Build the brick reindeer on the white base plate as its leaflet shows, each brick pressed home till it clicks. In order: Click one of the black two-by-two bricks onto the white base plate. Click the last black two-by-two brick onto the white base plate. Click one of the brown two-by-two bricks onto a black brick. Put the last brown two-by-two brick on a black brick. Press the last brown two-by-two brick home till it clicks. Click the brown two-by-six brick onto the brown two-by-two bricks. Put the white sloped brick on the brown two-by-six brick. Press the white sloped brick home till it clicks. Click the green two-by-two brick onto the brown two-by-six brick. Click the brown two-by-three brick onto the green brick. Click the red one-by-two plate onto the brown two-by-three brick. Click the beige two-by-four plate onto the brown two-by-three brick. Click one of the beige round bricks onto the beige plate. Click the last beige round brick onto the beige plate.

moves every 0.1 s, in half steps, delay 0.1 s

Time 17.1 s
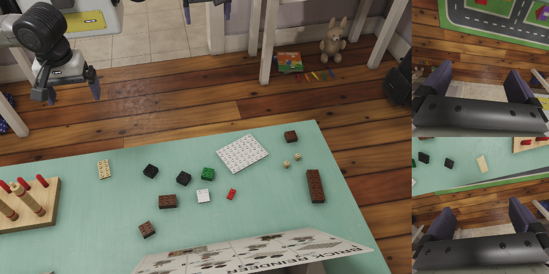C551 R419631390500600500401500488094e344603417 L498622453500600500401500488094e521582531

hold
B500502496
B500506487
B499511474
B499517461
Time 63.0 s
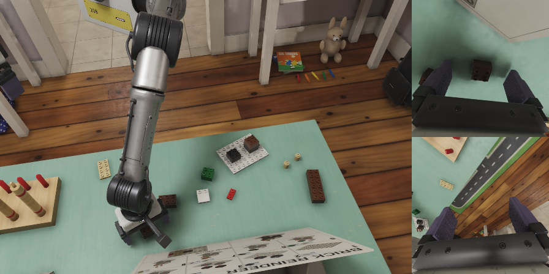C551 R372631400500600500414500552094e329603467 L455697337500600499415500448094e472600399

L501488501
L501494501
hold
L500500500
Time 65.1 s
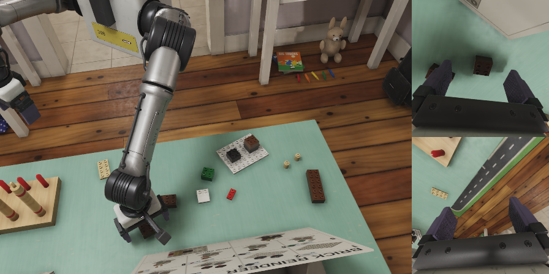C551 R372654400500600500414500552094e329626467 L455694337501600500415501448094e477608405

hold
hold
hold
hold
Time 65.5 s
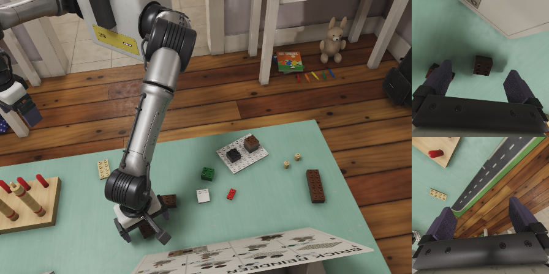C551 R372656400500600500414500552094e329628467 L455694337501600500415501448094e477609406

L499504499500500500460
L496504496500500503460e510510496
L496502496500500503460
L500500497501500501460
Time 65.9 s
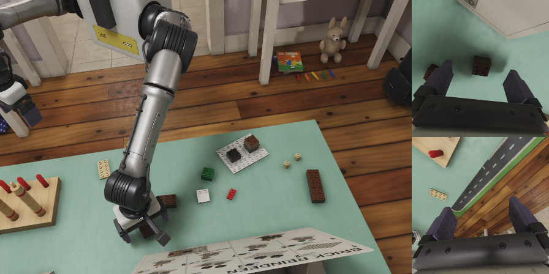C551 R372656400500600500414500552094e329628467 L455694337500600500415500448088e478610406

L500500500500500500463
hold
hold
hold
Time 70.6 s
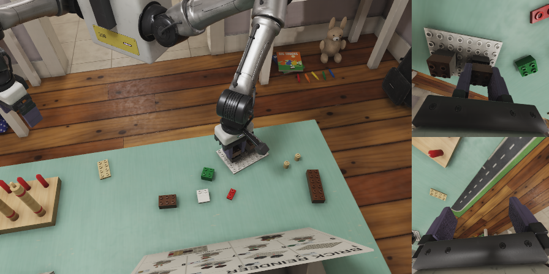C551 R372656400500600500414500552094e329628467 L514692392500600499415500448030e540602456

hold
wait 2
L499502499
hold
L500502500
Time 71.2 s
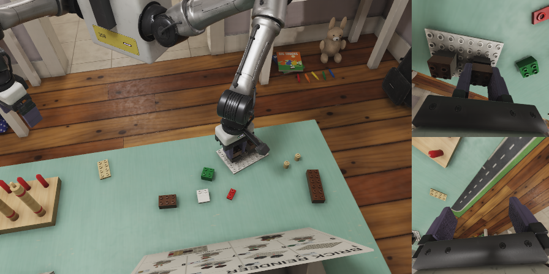C551 R372656400500600500414500552094e329628467 L514692392500600500415500448030e540602456

L500504500
L500506500
L500510500
L499518501
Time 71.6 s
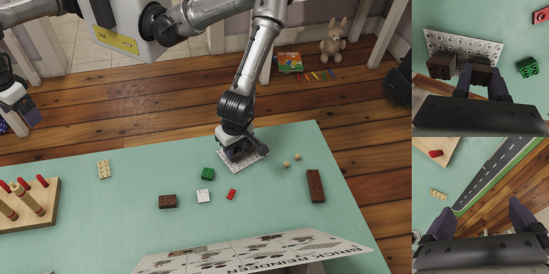C551 R372656400500600500414500552094e329628467 L514693392500600500415500448030e540602456

L499522501
L499524501
L499526501
L499524501
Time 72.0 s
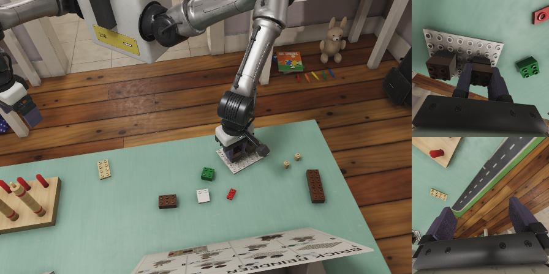C551 R372656400500600500414500552094e329628467 L514693392499600500414500448030e540603456

L500514503
L500506503
L499498501
L500498500
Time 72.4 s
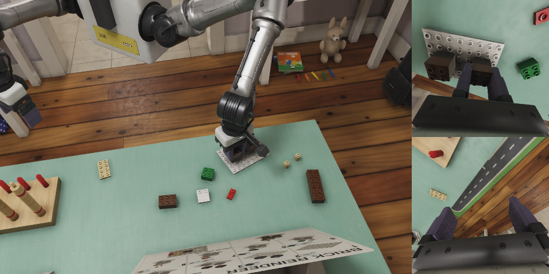C551 R372656400500600500415500552094e329628467 L514694392500600500415500448030e540603456

hold
hold
hold
hold
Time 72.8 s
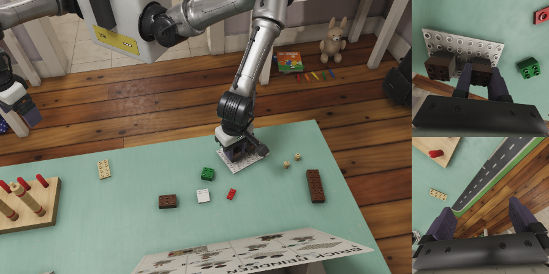C551 R372656400500600500414500552094e329628467 L514693392500600500415500448030e540603456

hold
L500500500500500500516
hold
hold
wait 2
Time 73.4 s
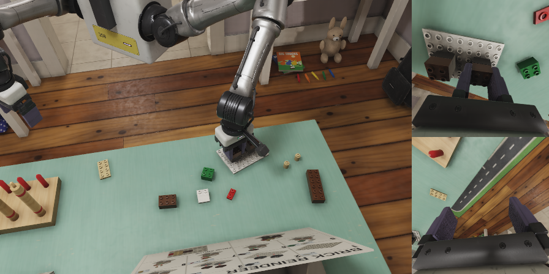C551 R372656400500600500414500552094e329628467 L514693392500600500415500448031e540603456

hold
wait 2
L500502500500500500460
L500502500500500500460
L500500500500500500460
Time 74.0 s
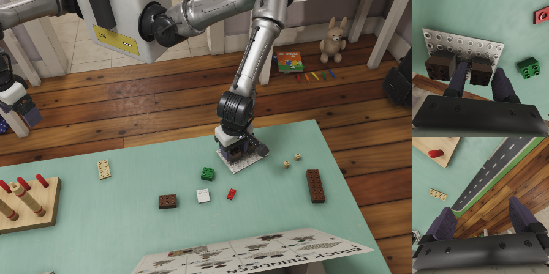C551 R372656400500600500414500552094e329628467 L514693392500600500415500448046e540603456

hold
hold
hold
hold
L500500500500500500463
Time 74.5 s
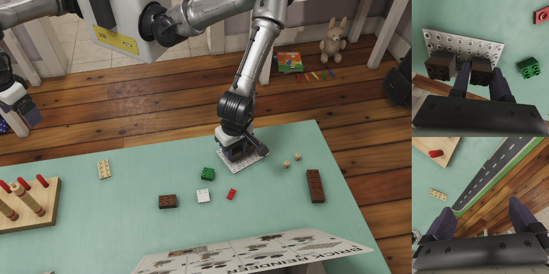C551 R372656400500600500414500552094e329628467 L514693392500600500415500448032e540603456

hold
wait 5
L500510500
L500516500
L500522500
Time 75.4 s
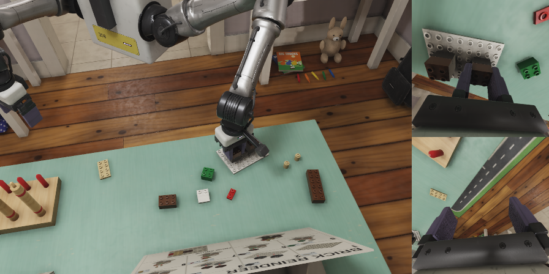C551 R372656400500600500414500552094e329628467 L514694392500600499415500448030e540603456

L500526500
hold
L500524503
L500512503
L500500503
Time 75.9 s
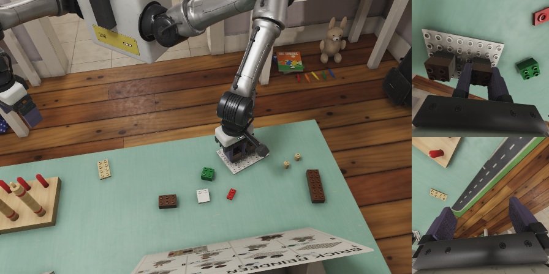C551 R372656400500600500414500552094e329628467 L514694392500600499415500448030e540603456

L500498503
hold
hold
hold
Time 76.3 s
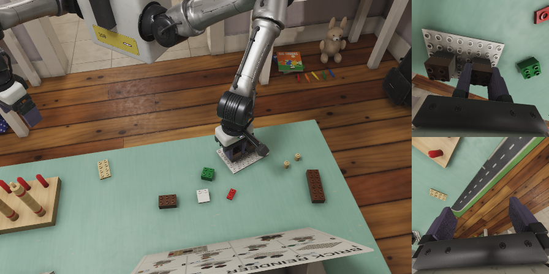C551 R372656400500600500414500552094e329628467 L514694392500600500415500448030e540603456

hold
hold
L500500500500500500516
hold
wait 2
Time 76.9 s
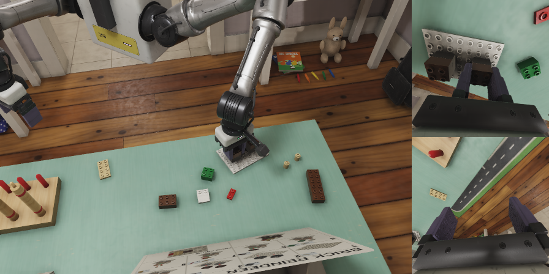C551 R372656400500600500414500552094e329628467 L514694392500600500415500448030e540603456

hold
L500502500
hold
hold
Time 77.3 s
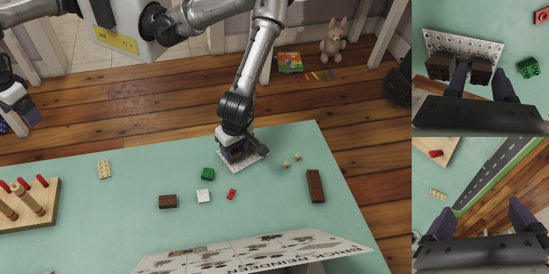C551 R372656400500600500414500552094e329628467 L514694392500600500415500448046e540603456

hold
L501478499
L507454496500502500500
L525436489500508500500
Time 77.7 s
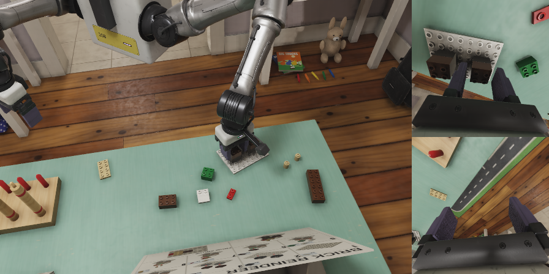C551 R372656400500600500414500552094e329628467 L514691392500600499414500448046e540602456

L545436479500514500500
L567456467500520500500
L582484459500524500500e514526495
L590508457500526500500e517538483
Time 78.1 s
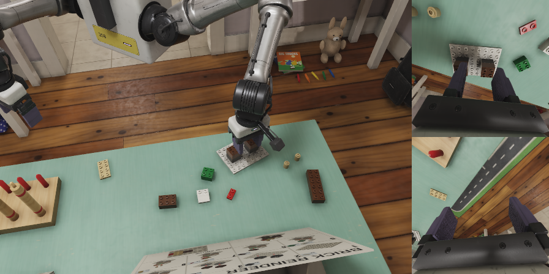C551 R372656400500600500414500552094e329628467 L525680387500600499409500458046e541602461

L592520456500528500500e518546476
L592524456501528499500
L592524456500526497500
L592526456499526499500
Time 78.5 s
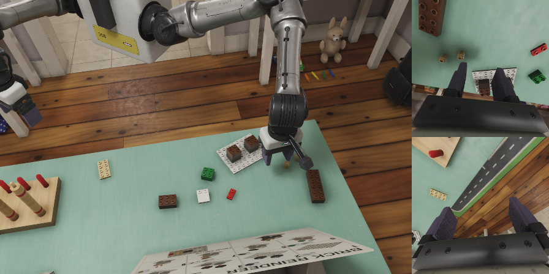C551 R372656400500600500414500552094e329628467 L544683378499600500403499477046e545611456

L592526456499526499500
L586530458501526499500
L576534462500524497500
L555536472499516499500
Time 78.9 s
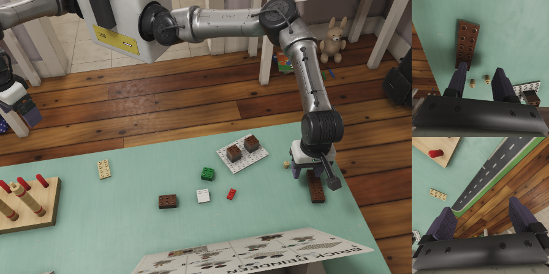C551 R372656400500600500414500552094e329628467 L562688369499600501400499495046e547624448

L536534484499510499500
L516524491
hold
hold
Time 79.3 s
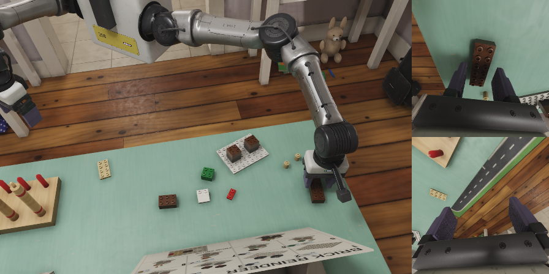C551 R372656400500600500414500552094e329628467 L568694366500600500400500502046e547633443

L500500500
L501502501
L501512501
L500524500
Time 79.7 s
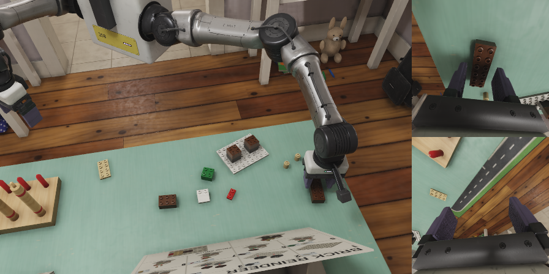C551 R372656400500600500414500552094e329628467 L569694366500600500400500502046e547633443

L497530500
L500526500
L500516500
hold
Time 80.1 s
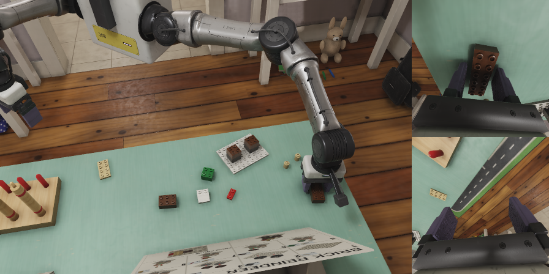C551 R372656400500600500414500552094e329628467 L568700366500600500400500502046e547635443

L500500500
L500500500500500500460
L500500500500500500460
L500500500500500500460
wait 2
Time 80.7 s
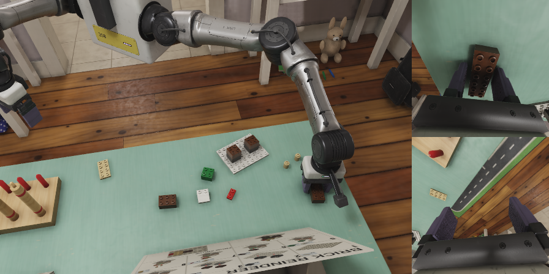C551 R372656400500600500414500552094e329628467 L568700366500600500400500502041e547635443

L500500500500500500463
hold
hold
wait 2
L488480508500508500500
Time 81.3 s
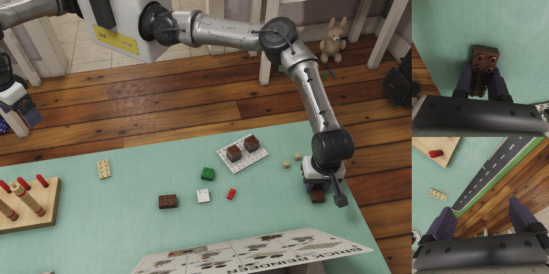C551 R372656400500600500414500552094e329628467 L568700366500600500400500502030e547635443

L472460517500516500500
L456454529500528500500
L443464538501536501500e502438538
L435472542501538501500
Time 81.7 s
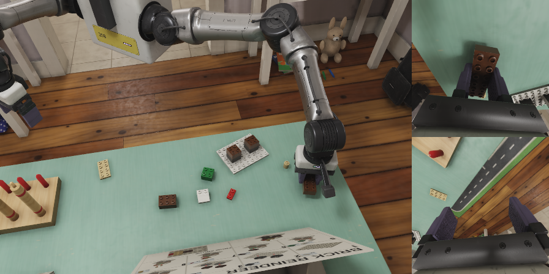C551 R372656400500600500414500552094e329628467 L562693370500600499401500516030e548628447

L434478543501540501500
L431482543501540501500
L434482543500540500500
L434480543500540500500
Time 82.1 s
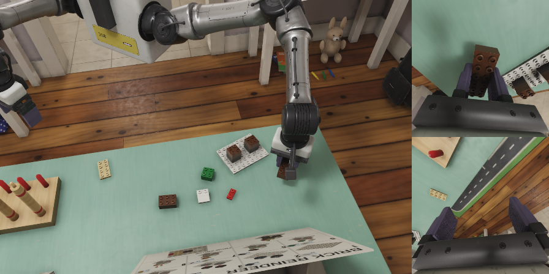C551 R372656400500600500414500552094e329628467 L548689379500600500410500543030e548618456

L434480543501540501500
L432482541501540501500
L434484540501540501500
L434488540500542500500
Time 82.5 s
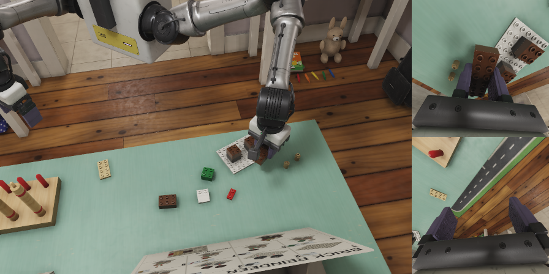C551 R372656400500600500414500552094e329628467 L534685388500600500426500567030e548612463

L435496539500540500500
L449510532501532501500
L463522522501522501500
L481522512
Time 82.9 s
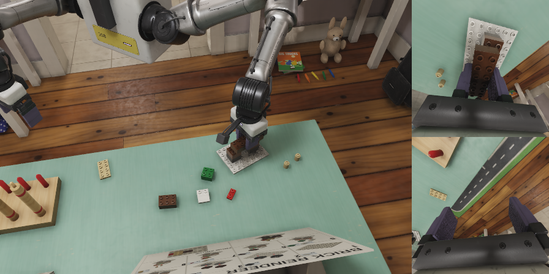C551 R372656400500600500414500552094e329628467 L522685395500600500446500584030e548610467

L493512504500504500500
hold
hold
hold
Le496494498
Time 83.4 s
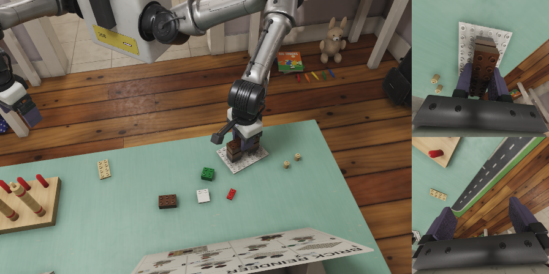C551 R372656400500600500414500552094e329628467 L520687396500600500448500586030e549611466

L500502500
hold
L500504500
hold
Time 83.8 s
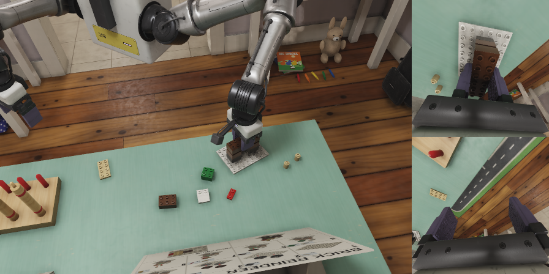C551 R372656400500600500414500552094e329628467 L520688396500600500448500586030e548610466

L500506500
L500514500
L500524500
L500530500
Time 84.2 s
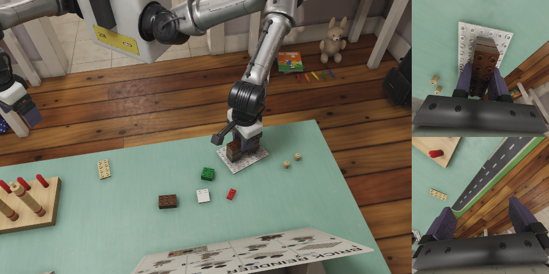C551 R372656400500600500414500552094e329628467 L520688396500600500448500586030e548610466

L500532500
L501532501
L501528501
L501514501
L501500501
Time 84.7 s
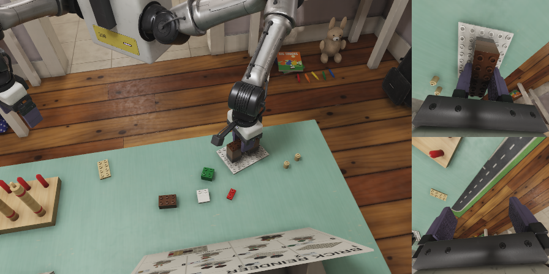C551 R372656400500600500414500552094e329628467 L521689396500600500448500586030e548611466

L501496501
L500496500
hold
hold
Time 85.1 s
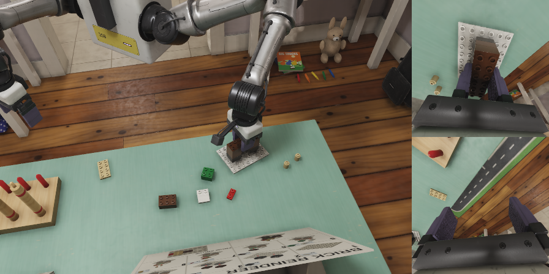C551 R372656400500600500415500552094e329628467 L521689396500600500448500586030e548611466

hold
hold
L500502500
L500504500499500499516
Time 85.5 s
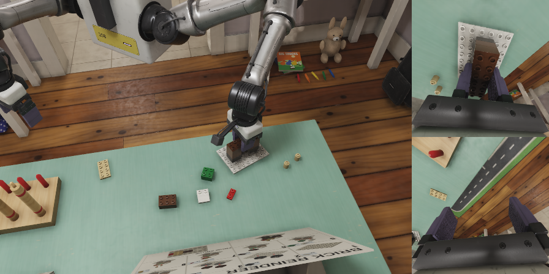C551 R372656400500600500414500552094e329628467 L521689396500600500448500586030e548611466

hold
hold
hold
hold
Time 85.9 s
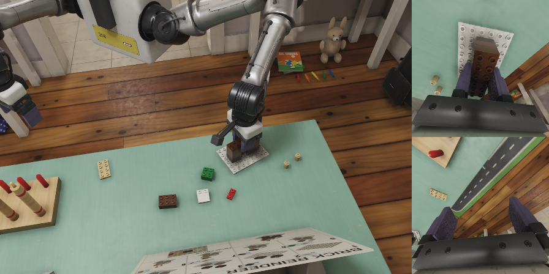C551 R372656400500600500414500552094e329628467 L521689396501600500448500586035e548610466

hold
hold
hold
L497478497500496500500
L492456491500492500500
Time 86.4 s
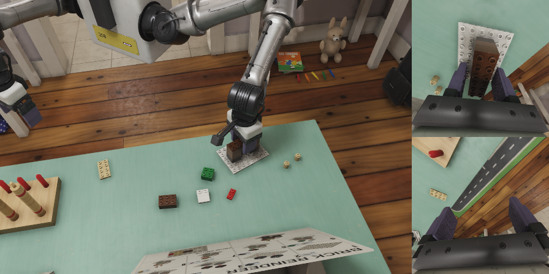C551 R372656400500600500414500552094e329628467 L521689396501600500448500586046e548610466

L484450479500480500500
L475462466501470501500
L468480461501464501500
L467494460500462500500
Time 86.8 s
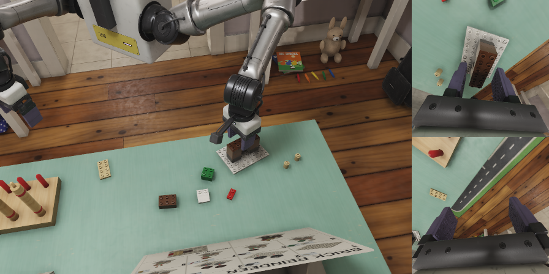C551 R372656400500600500414500552094e329628467 L517680392500600500437500578046e547609464

L467506463500462500500
L468510461500464500500e486510454
L468512461500464500500
L467514460499464501500
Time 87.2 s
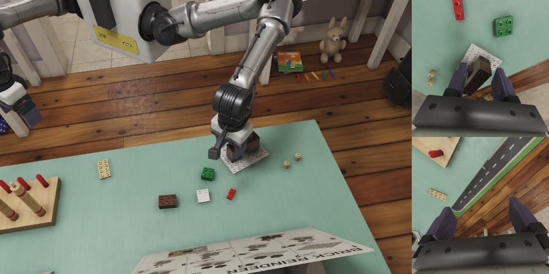C551 R372656400500600500414500552094e329628467 L511680384500600501419500558046e544611454

L467516460499464501500
L468516461500464500500
L468516461500462500500
L468516461500462500500
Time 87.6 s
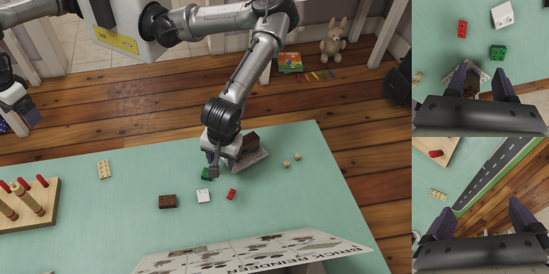C551 R372656400500600500414500552094e329628467 L504683376500600501406500535046e541615445

L468516461500464500500e477514456
L470518460499464499500
L470522460497464500500
L468524461499464501500
